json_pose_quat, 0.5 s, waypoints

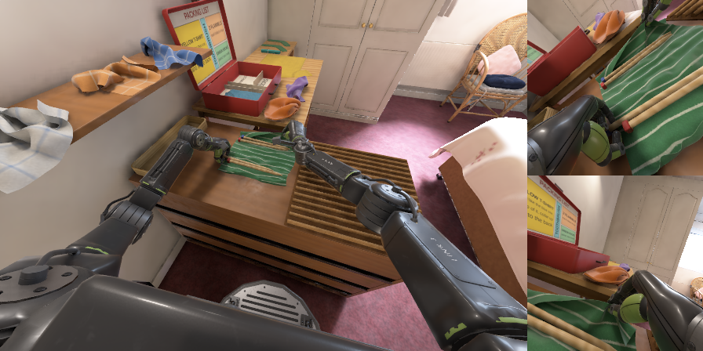R 753 58 753, 58 41 -70, 79 -8 60, 0, tips 14 42 125, 21 51 126, 4 49 126, -12 47 122, -27 49 109. L 603 296 688, 2 -6 -100, -99 16 -2, 5, tips 18 -32 106, 18 -62 108, 6 -43 73, -10 -40 66, -21 -39 59. Base. Head 12 50. Camera 98 18 1234, 63 13 -77, 21 -98 0
{"right": {"position": [0.753, 0.058, 0.753], "rotation": [0.076, 0.630, 0.674, 0.378], "gripper": 0.000, "thumb": [0.014, 0.042, 0.125], "index": [0.021, 0.051, 0.126], "middle": [0.004, 0.049, 0.126], "ring": [-0.012, 0.047, 0.122], "little": [-0.027, 0.049, 0.109]}, "left": {"position": [0.603, 0.296, 0.688], "rotation": [0.013, 0.648, -0.761, 0.027], "gripper": 0.005, "thumb": [0.018, -0.032, 0.106], "index": [0.018, -0.062, 0.108], "middle": [0.006, -0.043, 0.073], "ring": [-0.010, -0.040, 0.066], "little": [-0.021, -0.039, 0.059]}, "base": [0.000, 0.000, 0.000], "head": [0.208, 0.872]}

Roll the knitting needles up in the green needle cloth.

{"right": {"thumb": [0.017, 0.061, 0.117], "index": [0.021, 0.040, 0.121], "middle": [0.005, 0.043, 0.123], "little": [-0.028, 0.049, 0.109]}, "left": {"position": [0.602, 0.296, 0.687], "gripper": 0.000, "thumb": [0.018, -0.037, 0.103], "index": [0.020, -0.054, 0.105], "middle": [0.007, -0.043, 0.071], "ring": [-0.010, -0.040, 0.063], "little": [-0.020, -0.040, 0.057]}, "head": [0.206, 0.872]}
